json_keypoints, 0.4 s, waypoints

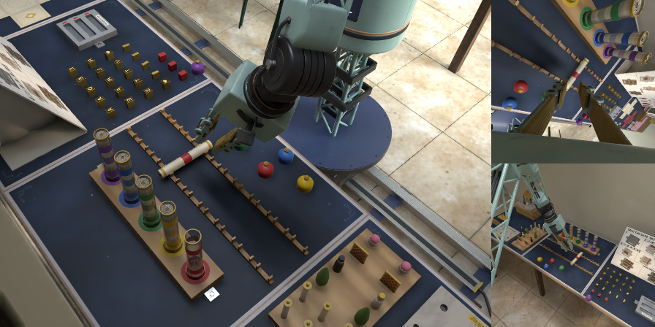R 796 200 127, 11 -49 -86, 47 -74 48, 33. Base. Camera 1202 711 896, -43 -43 -79, -75 66 5
{"arm": {"points": [783.7, 259.2, 230.2, 784.2, 219.3, 114.0, 808.7, 180.2, 139.5]}, "base": [0.0, 0.0, 0.000]}

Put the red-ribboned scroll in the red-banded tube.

{"arm": {"points": [763.3, 169.3, 217.3, 760.0, 179.7, 94.9, 766.6, 127.9, 101.7]}, "base": [0.1, 0.0, 0.000]}
